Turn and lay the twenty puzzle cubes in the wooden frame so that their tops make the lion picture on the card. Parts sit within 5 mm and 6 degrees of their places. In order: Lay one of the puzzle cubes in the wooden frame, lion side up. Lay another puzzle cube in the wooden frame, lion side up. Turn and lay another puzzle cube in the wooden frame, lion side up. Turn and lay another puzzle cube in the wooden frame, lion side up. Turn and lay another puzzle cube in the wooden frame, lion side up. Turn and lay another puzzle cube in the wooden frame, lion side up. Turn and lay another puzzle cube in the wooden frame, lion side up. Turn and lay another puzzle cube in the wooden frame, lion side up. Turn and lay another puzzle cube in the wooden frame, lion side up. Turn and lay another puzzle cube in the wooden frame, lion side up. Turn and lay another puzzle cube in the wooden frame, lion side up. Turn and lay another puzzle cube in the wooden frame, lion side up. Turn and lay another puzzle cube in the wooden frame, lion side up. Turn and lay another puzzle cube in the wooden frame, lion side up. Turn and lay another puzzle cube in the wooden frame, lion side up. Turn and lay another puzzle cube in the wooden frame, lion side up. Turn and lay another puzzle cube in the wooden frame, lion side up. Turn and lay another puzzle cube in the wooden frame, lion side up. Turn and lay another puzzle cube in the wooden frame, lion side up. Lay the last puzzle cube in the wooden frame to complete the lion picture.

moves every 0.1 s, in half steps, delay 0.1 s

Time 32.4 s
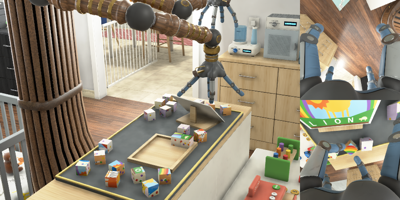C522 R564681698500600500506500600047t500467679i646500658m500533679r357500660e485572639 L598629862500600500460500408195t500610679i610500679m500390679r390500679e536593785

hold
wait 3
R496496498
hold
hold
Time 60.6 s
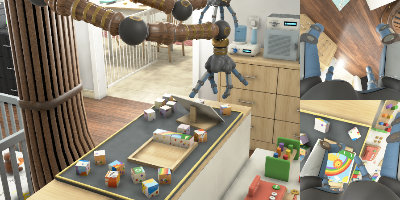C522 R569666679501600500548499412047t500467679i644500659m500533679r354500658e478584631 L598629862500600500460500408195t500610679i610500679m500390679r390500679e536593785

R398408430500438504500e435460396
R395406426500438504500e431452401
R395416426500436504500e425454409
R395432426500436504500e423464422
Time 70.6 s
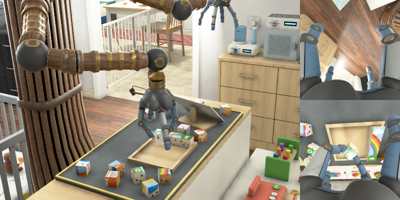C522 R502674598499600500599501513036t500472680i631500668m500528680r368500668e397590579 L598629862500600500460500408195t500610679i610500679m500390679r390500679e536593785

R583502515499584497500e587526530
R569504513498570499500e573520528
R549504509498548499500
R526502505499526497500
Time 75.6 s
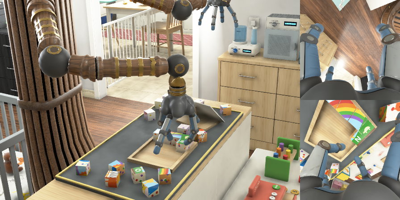C522 R515679586500600500579500439048t500467679i646500658m500534679r354500658e409597585 L598629862500600500460500408195t500610679i610500679m500390679r390500679e536592785

R448498391500524500500e467494490
R450496392500524500500e474492490
R449498394500526500500e477490492
R448500396498526499500e484492493
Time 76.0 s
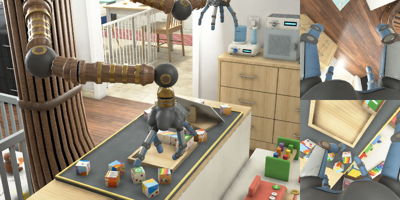C522 R505679565500600501568500427048t500467679i646500658m500534679r354500658e402596583 L598629862500600500460500408195t500610679i610500679m500390679r390500679e536593785

R448502396497524501500e489492495
R451506404499522502500e499492497
R463508426498518499500e505494498
R476506452498512499500
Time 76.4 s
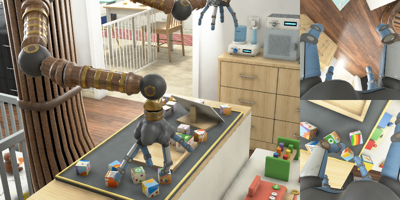C522 R494680542499600501553501416048t500467679i646500658m500534679r354500658e398594581 L597629862500600500460500408195t500610679i610500679m500390679r390500679e536593785

R488502479
R495500496
hold
hold
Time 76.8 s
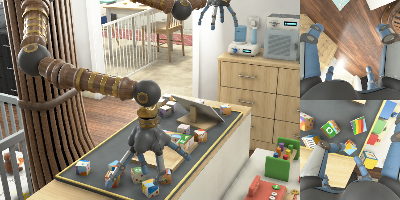C522 R491681535500600501549501413048t500467679i646500658m500534679r354500658e398594581 L598629862500600500460500408195t500610679i610500679m500390679r390500679e536592785

hold
hold
hold
R499512502498500499500
R499526502
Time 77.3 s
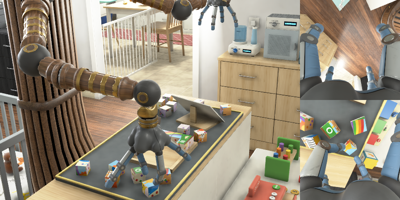C522 R491681535500600500549500413048t500467679i646500658m500534679r354500658e398594581 L598629862500600500460500408195t500610679i610500679m500390679r390500679e536592785

R498530504
R497522501t500502500m500497500
R497512501t500508500m500492500
Rt500511500m500488500
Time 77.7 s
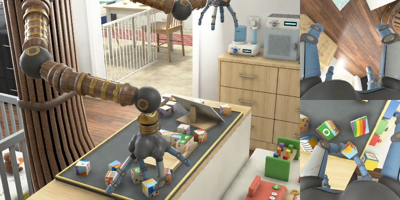C522 R491687535500600500549500413045t500468679i646500658m500533679r354500658e399597583 L598629862500600500460500408195t500610679i610500679m500390679r390500679e536592785

Rt500502499i498500502m500496498r502500502
R499498502t500501498i494500505m500496497r507500506
Ri492500506
Rt500506499i492500506m500494499r507500506
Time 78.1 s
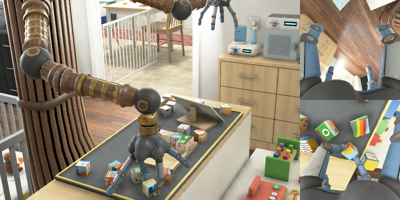C522 R491688536500600500549500413038t500471679i644500659m500528678r356500659e399597583 L597629862500600500460500408195t500610679i610500679m500390679r390500679e536592785

R497492501i493500505r506500504
R497468503
R498440505498498499500i496500503m500493497e495474487
R502428516498486499500i497500502r503500502e490468484
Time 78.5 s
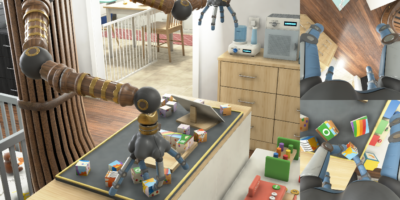C522 R491685536500600500549500413036t500473679i635500666m500528680r365500666e398596582 L598629862500600500460500408195t500610679i610500679m500390679r390500679e536592785

R507432534497472497500e486474487
R514458561494450495500e478490495
R519486581493430492500e474502499
R521502595493420490500e475510502
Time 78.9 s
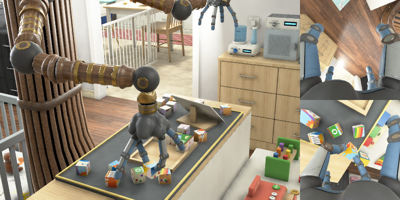C522 R494672545504600495572494431036t500473679i632500668m500528679r368500668e390592579 L597629862500600500460500408195t500610679i610500679m500390679r390500679e536593785

R521500595495418487500e475508502
R521498595498418486500e479508504
R522498593498418486500e486508502
R523500591500418485500e493506501
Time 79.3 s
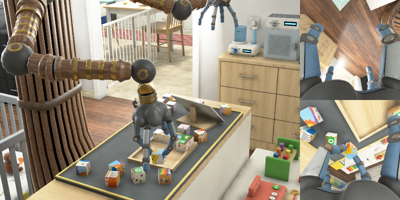C522 R498672563515599496597485479036t500473679i632500668m500528679r368500668e384593580 L598629862500600500460500408195t500610679i610500679m500390679r390500679e536592785

R523500591505418485500e501506503
R523500591507418485500e512506503
R523500589508418486500
R525502586509420489500
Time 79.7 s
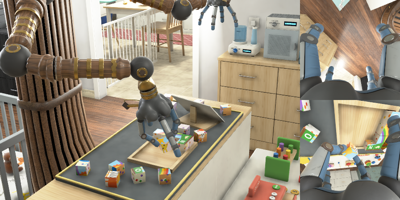C522 R505673586524596512584473546036t500473679i632500668m500528679r368500668e384594580 L598629862500600500460500408195t500610679i610500679m500390679r390500679e536593785

R525504581511426490500
R518504563510442493500
R512502541506462496500e538502504
R504500520505482498500e523498502
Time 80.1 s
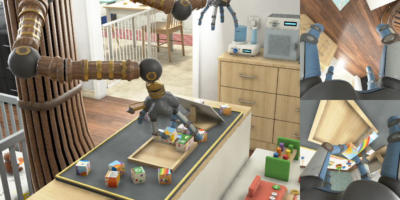C522 R510674602519594529551465579036t500473679i632500668m500528679r368500668e392596581 L598629862500600500460500408195t500610679i610500679m500390679r390500679e536593785

hold
R497498501
hold
hold
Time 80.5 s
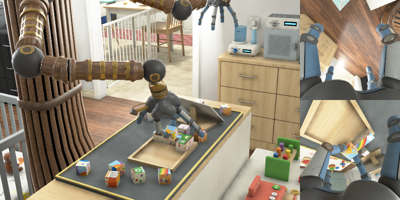C522 R510674604519593532547463580036t500473679i632500668m500528679r368500668e393595581 L598629862500600500460500408195t500610679i610500679m500390679r390500679e536593785

hold
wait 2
R496510500498498499500
R493522501496498498500
R495532502
